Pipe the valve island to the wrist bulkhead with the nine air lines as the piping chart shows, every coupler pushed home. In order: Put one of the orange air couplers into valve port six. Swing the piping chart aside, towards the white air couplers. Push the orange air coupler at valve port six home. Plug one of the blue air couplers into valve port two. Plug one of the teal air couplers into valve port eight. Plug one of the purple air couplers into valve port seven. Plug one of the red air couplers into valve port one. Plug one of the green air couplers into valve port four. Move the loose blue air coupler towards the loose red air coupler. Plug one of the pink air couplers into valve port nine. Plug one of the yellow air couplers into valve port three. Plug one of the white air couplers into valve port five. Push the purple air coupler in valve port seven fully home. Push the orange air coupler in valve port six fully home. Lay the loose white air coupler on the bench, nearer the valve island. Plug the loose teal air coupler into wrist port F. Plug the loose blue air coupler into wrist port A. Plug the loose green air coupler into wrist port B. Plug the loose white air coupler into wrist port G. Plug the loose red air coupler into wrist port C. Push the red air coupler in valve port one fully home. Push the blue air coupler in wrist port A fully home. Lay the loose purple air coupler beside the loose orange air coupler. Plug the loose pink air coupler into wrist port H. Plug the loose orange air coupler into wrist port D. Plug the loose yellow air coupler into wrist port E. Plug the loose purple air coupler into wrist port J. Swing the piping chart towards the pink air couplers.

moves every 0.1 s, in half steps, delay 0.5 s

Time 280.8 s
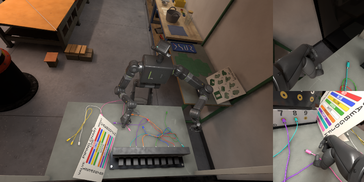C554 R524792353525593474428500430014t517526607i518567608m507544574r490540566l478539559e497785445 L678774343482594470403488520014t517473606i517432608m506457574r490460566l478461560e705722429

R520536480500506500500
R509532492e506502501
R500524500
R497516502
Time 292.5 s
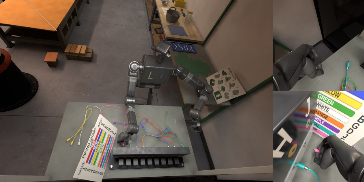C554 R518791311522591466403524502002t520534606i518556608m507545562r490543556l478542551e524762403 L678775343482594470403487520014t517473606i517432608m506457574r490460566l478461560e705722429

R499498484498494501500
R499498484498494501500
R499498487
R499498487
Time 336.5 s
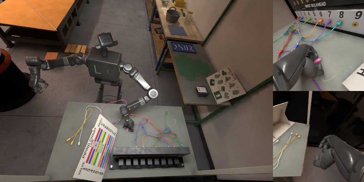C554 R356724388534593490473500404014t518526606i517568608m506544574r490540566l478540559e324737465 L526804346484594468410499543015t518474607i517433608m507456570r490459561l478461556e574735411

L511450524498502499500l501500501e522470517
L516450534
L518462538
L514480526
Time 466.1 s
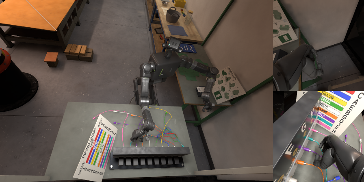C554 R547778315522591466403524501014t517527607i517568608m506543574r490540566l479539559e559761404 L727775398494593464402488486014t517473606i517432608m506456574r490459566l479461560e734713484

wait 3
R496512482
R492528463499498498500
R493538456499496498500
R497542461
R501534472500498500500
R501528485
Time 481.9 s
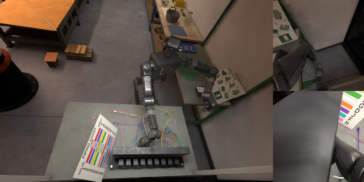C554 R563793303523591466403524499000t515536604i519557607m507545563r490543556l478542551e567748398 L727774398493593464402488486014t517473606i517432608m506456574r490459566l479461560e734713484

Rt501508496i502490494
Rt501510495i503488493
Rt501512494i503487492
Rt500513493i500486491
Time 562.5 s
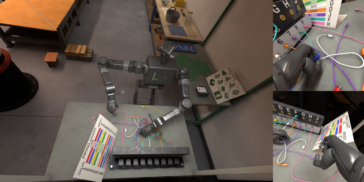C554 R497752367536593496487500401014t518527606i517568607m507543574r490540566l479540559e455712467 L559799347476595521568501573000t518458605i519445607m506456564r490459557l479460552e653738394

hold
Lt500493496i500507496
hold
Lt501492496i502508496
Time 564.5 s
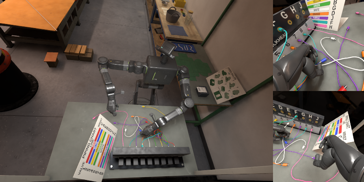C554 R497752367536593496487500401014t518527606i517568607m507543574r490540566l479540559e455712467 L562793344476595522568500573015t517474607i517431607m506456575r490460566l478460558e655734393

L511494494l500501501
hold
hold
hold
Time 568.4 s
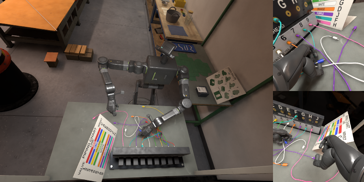C554 R497752367536593495487500401014t518527606i517568607m507543574r490540566l479540559e455712467 L558801344471593521558500582015t517474607i517432607m506457575r490460566l478461560e652738394

Lt500495500i500505500
L503500500
Li500505500
Lt500498500i501505500
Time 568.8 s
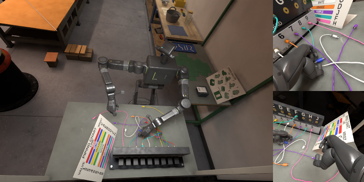C554 R497752367536593495487500401014t518527606i517568607m507543574r490540566l479540559e455712467 L557803345471593521558500582015t517474606i517432607m506457575r490460566l478461560e651739395

Li501505500
Lt500498500i501505500
Lt499497500i500505500
Lt499496500i500505500
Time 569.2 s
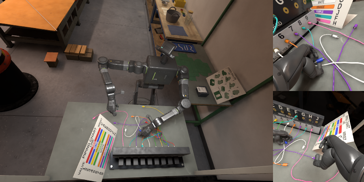C554 R497752367536593495487500401014t518527606i517568607m507543574r490540566l479540559e455712467 L557803345471593521558500582010t517471606i518435608m506457575r490460566l478461560e651739395

Lt500499500i500502499
Lt501492496i502509495m500500497r500500498l501499498
Lt501485492i503514491r500500497
Lt501483491i503516490m500500497r500500497l501500497
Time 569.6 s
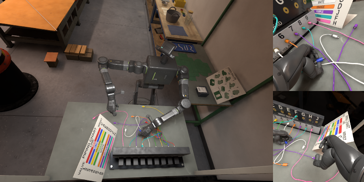C554 R497752367536593495487500401014t518527606i517568607m507543574r490540566l479540559e455712467 L558803344471593521558500582005t518469606i519441608m506457575r490460566l478461560e651739395

L501498502m500500497r500500497l501500498
L501492502m500500497r500500497l500500498
L501486502m500500497r500500497l500500498
L501474502t501487493i502514492m500500497r500500497l500500498
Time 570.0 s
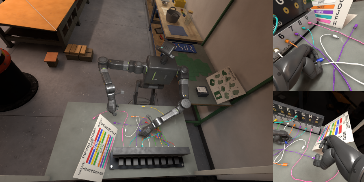C554 R497752367536593495487500401014t518527606i517568607m507543574r490540566l479540559e455712467 L558803344471593521558500582002t518467606i519443608m506457574r490460566l479461559e651739395

L501466502t500491496i501509495m500500497r500499497l500499498e505476493
L501458502t500492496m500500497r500499497l500499498
L501462502m500500497l500499498
L501476502m500499498r500499498l500499498
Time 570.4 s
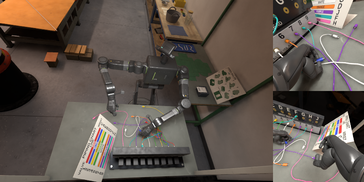C554 R497752367536593495487500401014t518527606i517568607m507543574r490540566l479540559e455712467 L558803345471593521558499582001t518466606i519443608m506456569r490460562l479460556e651739395

hold
hold
Lm500499499r500498499
hold
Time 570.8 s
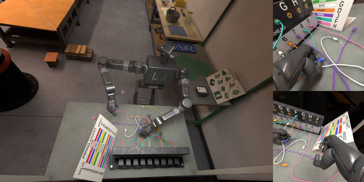C554 R497752367536593495487500401014t518527606i517568607m507543574r490540566l479540559e455711467 L558797344471593521558500582001t518466607i518443609m506456566r490459558l478459553e652735394

hold
L494494515498500501500
L486490527497498503500
L476486540495496504500
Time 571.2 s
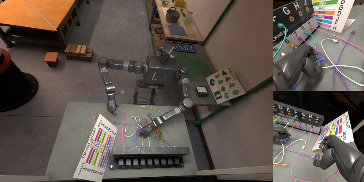C554 R497752367536593496487500401014t518527606i517568607m507543574r490540566l479540559e455711467 L558795344471593521558500582002t518466606i518443609m506456564r490459557l478459551e653734393

L474484547495496504500
L469482551495496504500
L469482551e494498499
L467482552495498504500t501491496i502510495e489500499
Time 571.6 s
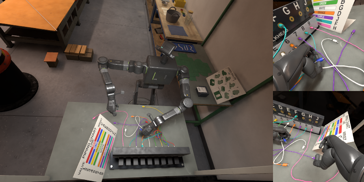C554 R497752367536593496487500401014t518527606i517568607m507543574r490540566l479540559e455711467 L557795345471593521558500582002t518466606i518443609m506455563r490457556l478459551e653734393

L469482551495498504500t501489495i502511494
L467482552495496504500t502488493i503513492
L466482553495496504500t502486493i503514491
L465482556t502485492i503516490
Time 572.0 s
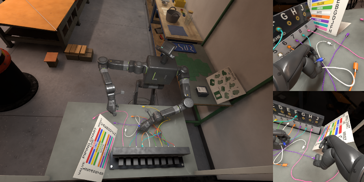C554 R497752367536593496487500401014t518527606i517568607m507543574r490540566l479540559e455711467 L552792353468593517555504583002t518466606i518443609m506455563r490457556l478459551e654733393

L465484556497498503500t503483490i504517488
L464484557494498502500
L463482556494496502500e470512504
L462482558495498504500t503483491
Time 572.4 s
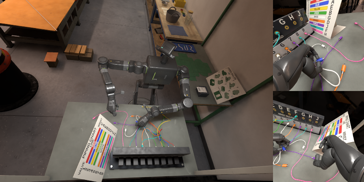C554 R497752367536593496487500401014t518527606i517568607m507543574r490540566l479540559e455712467 L546789362466593514553507584002t517466606i518443609m506455563r490457556l478459551e653734393

L462482558495498504500e466522509
L466484553e467532513
L473486542497500503500e473530514
L483492527498500501500
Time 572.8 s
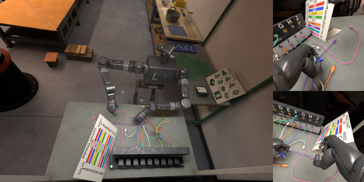C554 R498752367536593496487500401014t518527606i517568607m507543574r490540566l479540559e455712467 L540786371464593510551511585002t517466606i518443609m506455563r490457556l478459551e649737394

L489496519
hold
hold
hold
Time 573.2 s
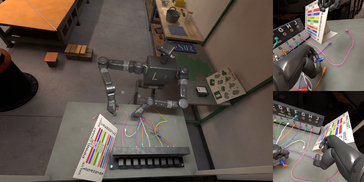C554 R498752367536593496487500401014t518527606i517568607m507543574r490540566l479540559e455712467 L534783379462592506549514586002t516466606i518443609m506455563r490457556l478459551e644741396

hold
hold
hold
hold
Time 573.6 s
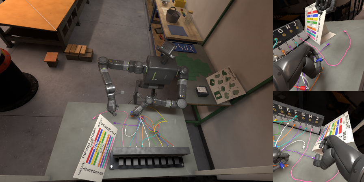C554 R497752367536593496487500401014t518527606i517568607m507543574r490540566l479540559e455712467 L532783382461592505548515586002t516466606i518443609m506455563r490457556l478459551e643743397

hold
hold
hold
hold
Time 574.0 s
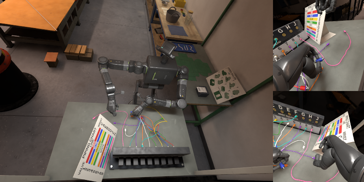C554 R497752367536593496487500401014t518527606i517568607m507543574r490540566l479540559e455712467 L532783382461592505548515586002t516466606i518443609m506455563r490457556l478459551e643743397

hold
hold
L508492501502494499500
L522486492502488499500
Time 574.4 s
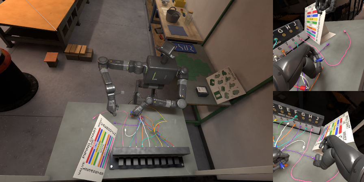C554 R497752367536593496487500401014t518527606i517568607m507543574r490540566l479540559e455712467 L532783382461592505548515586002t516466606i518443609m506455563r490457556l478459551e643743397

L536480481502480499500
L547476472503476497500
L552474466503474497500
L554476465503472497500
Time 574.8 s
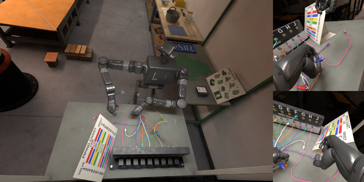C554 R497752367536593496487500401014t518527606i517568607m507543574r490540566l479540559e455712467 L532783382461592505548515586002t516466606i518443609m506455563r490457556l478459551e643743397

L555476466503472497500t503485492i503515490e519488495
L553476467504470499500t503487494i503513492e519486495
L553474467504468499500t503492496i502509494l500499499e516486495
L555474469504464499500i502509495
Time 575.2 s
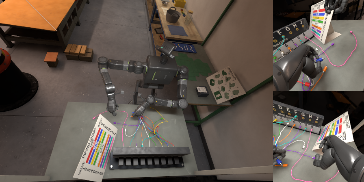C554 R497752367536593495487500401014t518527606i517568607m507543574r490540566l479540559e455711467 L538780379461592502538514592002t517466606i518444609m506455563r490457556l478459551e646743396

L557472469506462498500
L559472471506460498500t501491496i501510494
L557472472507458499500t501489495i502511493
L556474473506458501500i502512493l501501501
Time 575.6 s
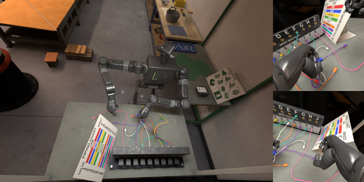C554 R497752367536593495487500401014t518527606i517568607m507543574r490540566l479540559e455712467 L548775371462593497520511597002t518466607i518444609m506455563r490457556l478459551e651741396

L552474476506458501500t501487493i501514491e499488496
L554474477506458501500t503485491i496514490e496486495
L552476479507458502500t504484491e496486495
L549478478507458502500t502485492i502513491e497478493
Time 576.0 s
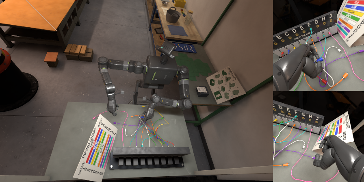C554 R497752367536593495487500401014t518527606i517568607m507543574r490540566l479540559e455712467 L559770365465593491495507600002t519466607i519444609m506455563r490457556l478458550e654740395

L549478478507458502500t501490495i502508495l500499499e500460487
L551478477507458502500t501491495e506446485
L552482476508458504500t501491496e510442487
L551482474507458505500e510442490
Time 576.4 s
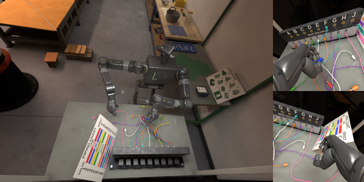C554 R497752367536593495487500401014t518527606i517568607m507543574r490540566l479540559e455712467 L570765360467593485467503594002t518467607i519444609m506455563r490457556l478459551e655738395

L551484474507458505500l500500501e508444491
L551486474507458505500e507442492
L550490473507458505500e509448495
L549490471505458506500t500490495e509450498
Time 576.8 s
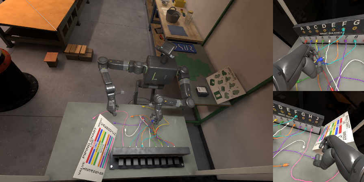C554 R497752367536593496487500401014t518527606i517568607m507543574r490540566l479540559e455712467 L579761355470594481441498581002t519467607i520444609m506455563r490457556l478458550e656732393

L550494470505458509500t500488494i501510494e510460500
L550496470505458509500t501487493i502512492e504478499
L550498470505458509500t501485491i502513491
L547498470503460507500t501483490i503514490
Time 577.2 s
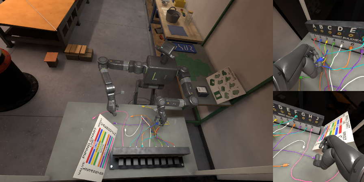C554 R497752367536593496487500401014t518527606i517568607m507543574r490540566l479540559e455712467 L589759350473594477421492561003t520467607i519444609m506455563r490457556l478458551e659721391

L541498475502468506500t501485492i503513492
L532498482501476504500t501484490i503515490
L518498491500486503500t501482489i503516489
hold
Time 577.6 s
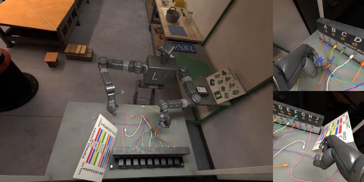C554 R497752367536593496487500401014t518527606i517568607m507543574r490540566l479540559e455712467 L598758343475593472407486535003t519467607i518444609m506455563r490457556l478458551e661713391

hold
hold
hold
L504498502
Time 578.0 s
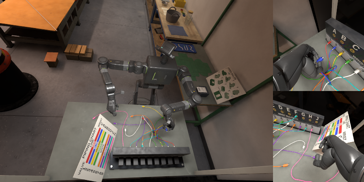C554 R497752367536593496487500401014t518527606i517568607m507543574r490540566l479540559e455712467 L606758338478592469403481513003t520467607i518444609m506455563r490457556l478458551e661714391

L507498499
L512500498501498502500
L513500497501496502500
L513500497500494503500
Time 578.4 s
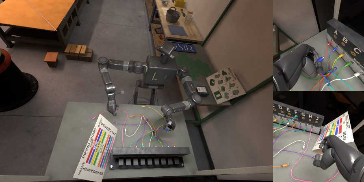C554 R497752367536593496487500401014t518527606i517568607m507543574r490540566l479540559e455712467 L607758337478592468402481510002t520467607i519444609m506455563r490457556l478458551e661715391

L513500497
L513500497500496500500
L513500497500496500500
L513500497500496500500
L515500496498496501500
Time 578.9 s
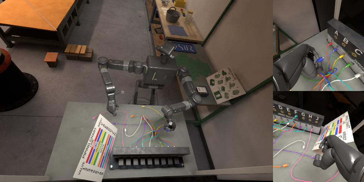C554 R497752367536593496487500401014t518527606i517568607m507543574r490540566l479540559e455712467 L608758337478592468402480509002t520467607i519444609m506455563r490457556l478458551e662715391

L515500496498496501500
L513500497501496502500
L513500497501496502500
L513500497501496502500
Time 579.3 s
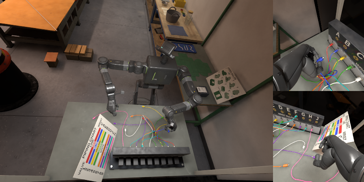C554 R497752367536593496487500401014t518527606i517568607m507543574r490540566l479540559e455712467 L610759336479592467402480506002t520467607i519444609m506455563r490457556l478458551e663715391

L515500496498496501500
L515500496498494501500
L513500497
L513500497500496500500
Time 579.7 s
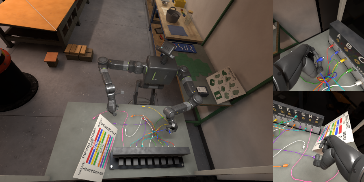C554 R497752367536593496487500401014t518527606i517568607m507543574r490540566l479540559e455712467 L612759334479592467402479504002t520467607i519444609m506455563r490457556l478458551e664716391

L513500497500496500500
L513500497501496502500
L513500497501496502500
L513500497500496500500e504494502
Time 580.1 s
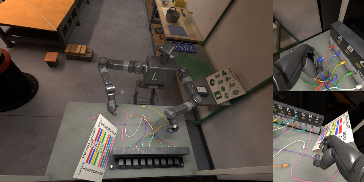C554 R497752367536593496487500401014t518527606i517568607m507543574r490540566l479540559e455712467 L615760333479592466402478500002t520467607i519444609m506455563r490457556l478458551e665716392

L513502497500496500500
L515500496498496501500
L515500496500496503500
L513500497498496501500
